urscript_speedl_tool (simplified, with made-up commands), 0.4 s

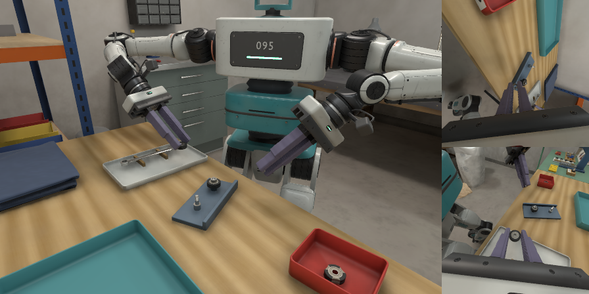R -109 305 704, 63 67 -39, -53 1 -85, 31. L 98 299 549, -74 67 -6, -61 -71 -35, 12. Base. Camera 1175, 0 42 91, 100 0 0

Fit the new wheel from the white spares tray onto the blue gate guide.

right: speedl(in_tool([0.146, 0.143, 0.079, -0.34, -0.05, 0.32]), a=5)
right: rq_move(211)
left: speedl(in_tool([0.000, 0.000, 0.000, 0.00, 0.00, 0.00]), a=5)
left: rq_move(237)
set_base([0.000, 0.000, 0.000])
